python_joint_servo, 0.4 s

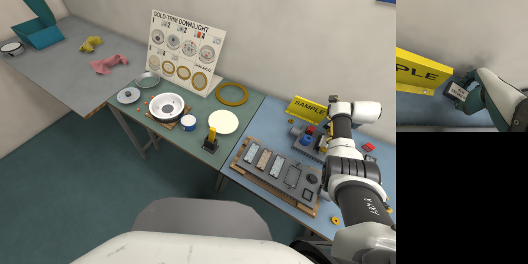R joints 43 31 39 3 -52 33, 554 -612 25, 0 -1 -100, 65 -76 0, 33, tips 15 23 124, 24 71 125, 6 71 125, -10 40 61, -21 39 56. Torso joints 376. Base. Camera 74 -1 646, 56 4 -83, 7 -100 -1
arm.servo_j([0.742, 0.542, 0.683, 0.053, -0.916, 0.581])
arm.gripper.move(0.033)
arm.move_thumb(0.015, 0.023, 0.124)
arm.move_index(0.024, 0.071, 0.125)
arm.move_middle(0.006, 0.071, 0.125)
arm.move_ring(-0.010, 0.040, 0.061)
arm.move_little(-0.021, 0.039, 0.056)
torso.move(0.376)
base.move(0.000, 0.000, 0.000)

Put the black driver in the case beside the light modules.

arm.servo_j([0.728, 0.553, 0.750, 0.066, -0.970, 0.581])
arm.gripper.move(0.018)
arm.move_thumb(0.016, 0.040, 0.120)
arm.move_index(0.023, 0.061, 0.123)
arm.move_middle(0.006, 0.063, 0.123)
arm.move_ring(-0.010, 0.041, 0.057)
arm.move_little(-0.021, 0.040, 0.053)
